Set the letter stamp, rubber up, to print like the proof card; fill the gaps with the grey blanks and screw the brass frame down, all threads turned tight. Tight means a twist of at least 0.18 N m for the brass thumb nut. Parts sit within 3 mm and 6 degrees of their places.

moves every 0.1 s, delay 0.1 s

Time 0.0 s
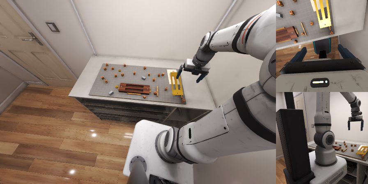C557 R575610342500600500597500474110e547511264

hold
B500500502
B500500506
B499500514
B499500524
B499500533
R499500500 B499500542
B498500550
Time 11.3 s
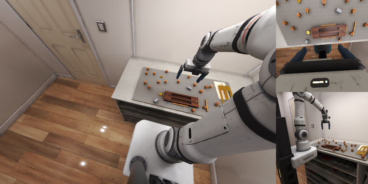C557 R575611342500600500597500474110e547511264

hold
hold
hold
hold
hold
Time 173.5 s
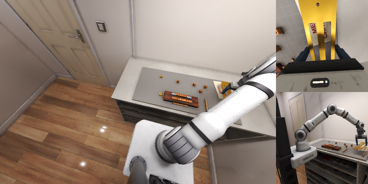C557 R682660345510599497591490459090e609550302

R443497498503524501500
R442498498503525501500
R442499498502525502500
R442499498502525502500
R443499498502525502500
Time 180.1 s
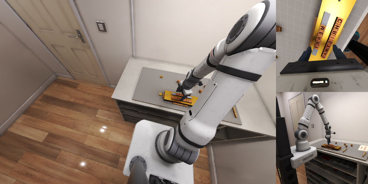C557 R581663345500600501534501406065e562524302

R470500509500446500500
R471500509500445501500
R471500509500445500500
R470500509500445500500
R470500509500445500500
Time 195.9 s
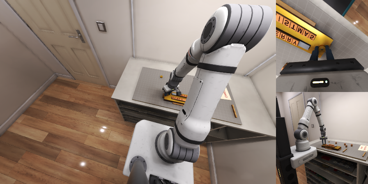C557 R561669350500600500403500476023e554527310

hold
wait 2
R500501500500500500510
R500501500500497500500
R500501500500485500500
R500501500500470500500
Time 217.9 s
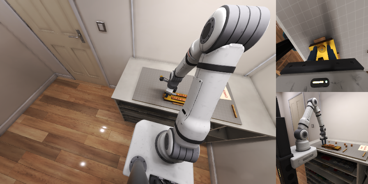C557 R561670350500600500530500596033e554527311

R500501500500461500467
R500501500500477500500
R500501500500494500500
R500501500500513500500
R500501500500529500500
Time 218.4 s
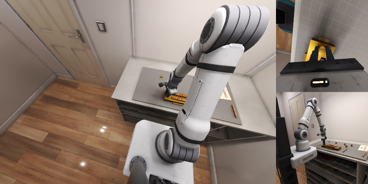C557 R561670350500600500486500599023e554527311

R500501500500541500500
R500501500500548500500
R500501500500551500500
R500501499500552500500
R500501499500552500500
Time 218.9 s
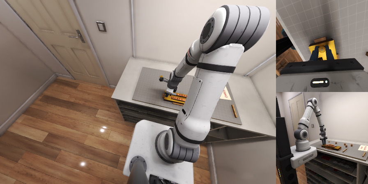C557 R561670350500600500559500581023e554527311

R500501499500552500500
R500501499500553500500
R500501499500553500500
R500501499500552500500
R500501499500552500500
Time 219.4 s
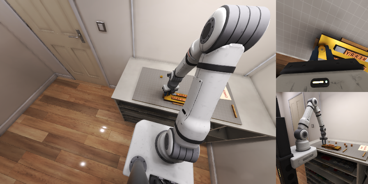C557 R561670350500600500600500501023e554527311

R500501499500552500500
R500501499500552500500
R499501499500552500500
R499501499500551500500
R499501499500546500500
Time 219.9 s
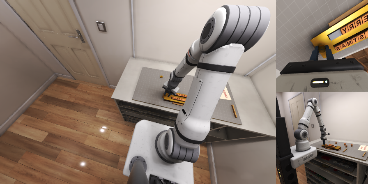C557 R561670350500600500562500422023e554527311

R499501499500539500500
R499501499500530500500
R499501500500523500500
R499501500500519500500
R499501500500518500500
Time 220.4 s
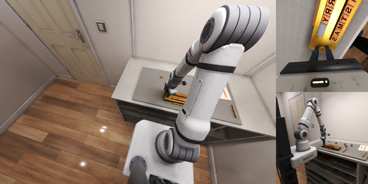C557 R561670350500600500510500401023e554527311

R499501500500518500500
R499501500500518500500
R499501500500518500500
R499501500500518500500
R499501500500518500500
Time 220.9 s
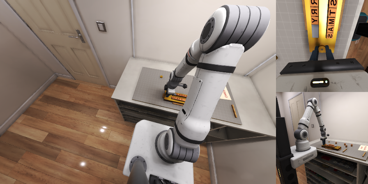C557 R561670350500600500480500402023e554527311

R499501500500518500500
R499501500500518500500
R499501500500518500500
R499501500500518500500
R499501500500517500500
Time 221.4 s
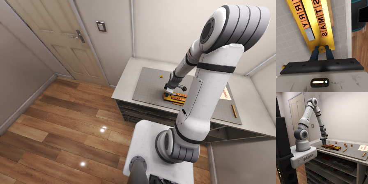C557 R561670350500600500451500413023e554527311

R499501500500511500500
hold
hold
R499501500500509501500
R499501500500515501500
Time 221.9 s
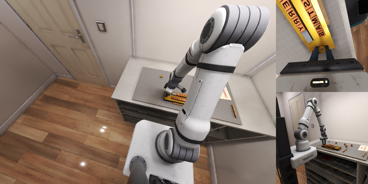C557 R561670350500600500442500419023e554527311

R500501500500518500500
R500501500500519500500
R500501500500519500500
R500501500500519500500
R500501500500515500500
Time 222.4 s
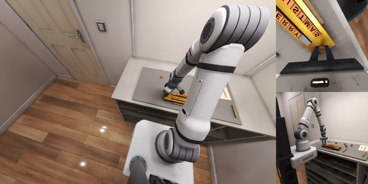C557 R561670350500600500421500439023e554527311

R500501500500511500500
R500501500500509500500
R500501500500508500500
R500501500500508500500
R500501500500509500500
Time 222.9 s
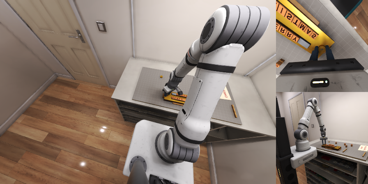C557 R561670350500600500413500451024e554527311

R500501500500513500500
R500501500500516500500
R500501500500518500500
R500501500500518500500
R500501500500512500500
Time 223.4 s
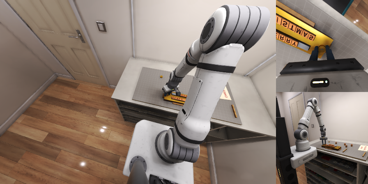C557 R561670350500600500405500469025e554527311

R500501500500506500500
hold
hold
R500501500500501500510
R500501500500499500508
R500501500500486500500
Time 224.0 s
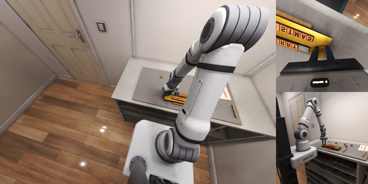C557 R561670350500600500402500479025e554527311

R500501500500471500500
R499501499500457500500
R500501500500448500500
R500501499500444500500
R501501499500443500500
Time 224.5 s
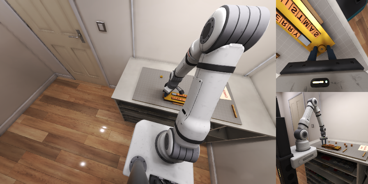C557 R561670350500600500429500430033e554527311

R500501500500443500500
R500501500500442500500
R502501500500442500500
R500501500500443500500
R500501501500443500500
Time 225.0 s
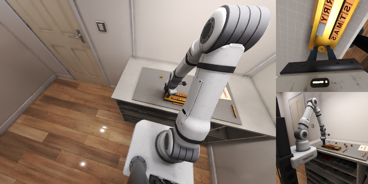C557 R561670350500600500534500406033e554527311

R500501500500442500500
R500501500500442500500
R500501500500443500500
R500501500500443500500
R500501500500443500500
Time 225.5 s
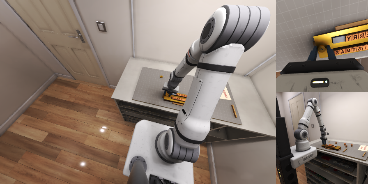C557 R561670350500600500598500481033e554527311

R500501499500442500500
R500501500500442500500
R499501501500443500500
R500501500500443500500
R500501500500442500500
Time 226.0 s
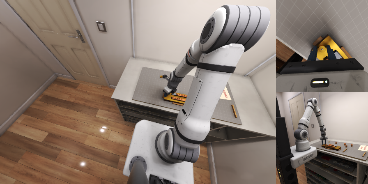C557 R561670350500600500566500575033e554527311

R501501500500442500500
R500501500500443500500
R499501500500443500500
R499501500500443500500
R500501500500444500500
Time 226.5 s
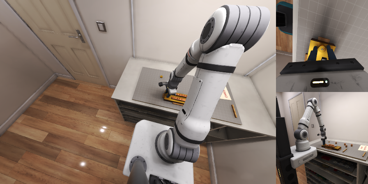C557 R561670350500600500469500595033e554527311

R500501500500451500500
R500501500500461500467
R500501499500477500500
R500501499500494500500
R500501500500513500500
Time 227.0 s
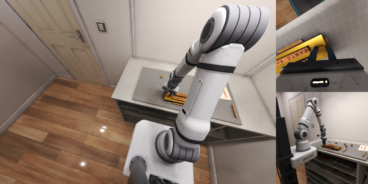C557 R561670350500600500417500556032e554527311

R500501500500529500500
R500501500500544500500
R500501500500554500500
R500501500500558500500
R500502500500557500500
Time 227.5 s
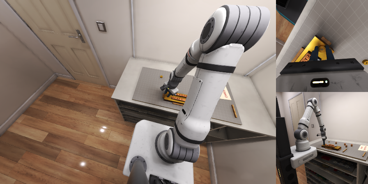C557 R561670350500600500468500595025e554527311

R500502500500544500500
R500502500500530500500
R500502500500522500500
R500502500500521500500
R500500500500495500500
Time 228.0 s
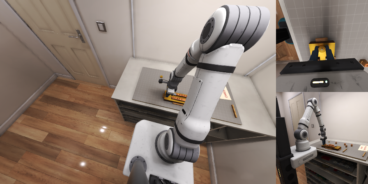C557 R561670350500600500526500597024e554527311

hold
hold
hold
hold
R500500500500500500513
hold
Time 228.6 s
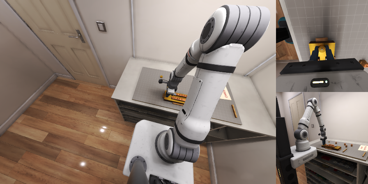C557 R561670350500600500521500598023e554527311

hold
hold
R500499500
R500497500
R500493500
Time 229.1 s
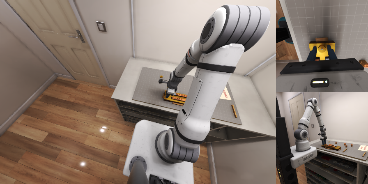C557 R561670350500600500521500598036e554527310

R500488501
R500486504
R499487513500499500500
R499490526500497500500
R498495542500494500500
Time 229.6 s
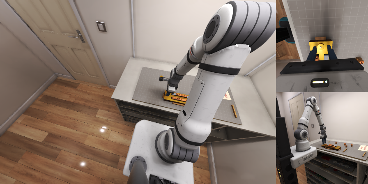C557 R561664354500600500520500598036e553525308

R497498555500493500500
R497500564500492500500
R497500567500491500500
R497500568501491500500
R497500564501492500500
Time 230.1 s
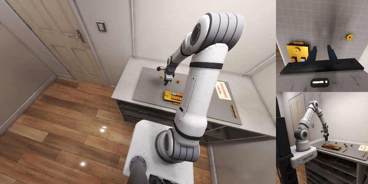C557 R560663384500600499506501600036e552538324

R497503555501493500500
R498506541501495500500
R499509525501497500500
R500510512
R500509505
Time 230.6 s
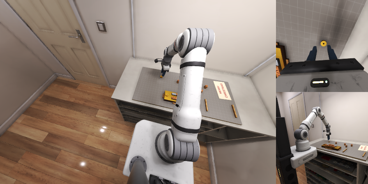C557 R559665406500600500496500600036e552548334

R500505502
R500503500500500500500
hold
hold
hold
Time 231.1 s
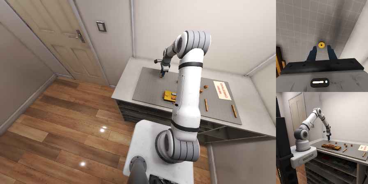C557 R559668407500600500496500600036e552551336

hold
R500502499
R500505499
R500509499
R500512499
R500514499
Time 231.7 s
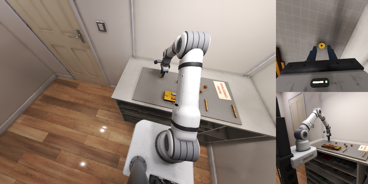C557 R559671407500600500496500600036e552552337

R500513499
R500510499
R500506500
R500503500
hold
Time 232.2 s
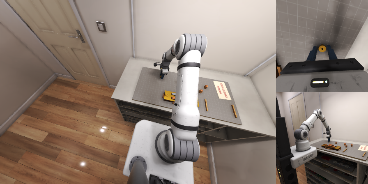C557 R559676407500600500496500600036e552555339

hold
R500499500500500500464
hold
hold
hold
hold
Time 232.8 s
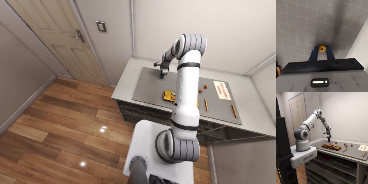C557 R559676407500600500496500600025e552555339

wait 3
R500497500
R500493500
R500486500
R500480499
R502477497500499500500
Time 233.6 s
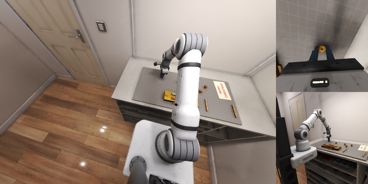C557 R559673407500600500496500600025e552552337

R505477493
R512480484500498500500
R520484473500497500500
R530491462500495500500
R537496454500494500500
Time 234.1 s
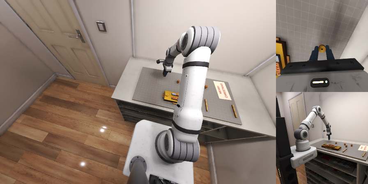C557 R565663399500600500492500600025e556542328

R540499449499494500500
R540499448499494500500
R540500448499494500500
R541500448500494500500
R541500447500493500500
